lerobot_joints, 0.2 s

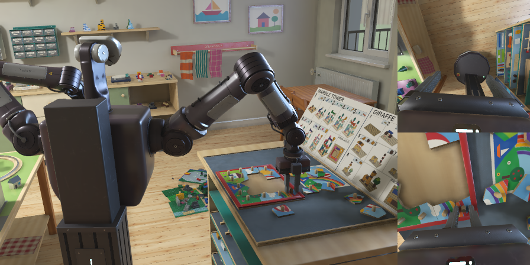R joints 15 134 -61 108 -40 29 -97, 218 -610 39, 0 0 -100, 15 -99 0, 24. L joints 162 43 -117 141 -65 51 -173, 283 138 205, 0 0 -100, 0 -100 0, 110. Torso joints 583. Base. Camera -983 -361 667, 95 6 -32, 5 -100 -4
{"right_j1.pos": 15.2, "right_j2.pos": 133.8, "right_j3.pos": -61.3, "right_j4.pos": 107.9, "right_j5.pos": -40.1, "right_j6.pos": 29.1, "right_j7.pos": -97.3, "right_grip.pos": 22, "left_j1.pos": 161.9, "left_j2.pos": 43.1, "left_j3.pos": -116.8, "left_j4.pos": 141.2, "left_j5.pos": -65.0, "left_j6.pos": 51.0, "left_j7.pos": -172.7, "left_grip.pos": 100, "t1.pos": 583.4, "forward.pos": 0.0, "left.pos": 0.0, "turn_left.pos": 0.0}

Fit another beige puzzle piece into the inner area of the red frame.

{"right_j1.pos": 15.3, "right_j2.pos": 135.7, "right_j3.pos": -60.3, "right_j4.pos": 108.1, "right_j5.pos": -41.0, "right_j6.pos": 30.9, "right_j7.pos": -97.5, "right_grip.pos": 22, "left_j1.pos": 162.0, "left_j2.pos": 43.2, "left_j3.pos": -116.8, "left_j4.pos": 141.2, "left_j5.pos": -65.0, "left_j6.pos": 51.0, "left_j7.pos": -172.7, "left_grip.pos": 100, "t1.pos": 583.4, "forward.pos": 0.0, "left.pos": 0.0, "turn_left.pos": 0.0}
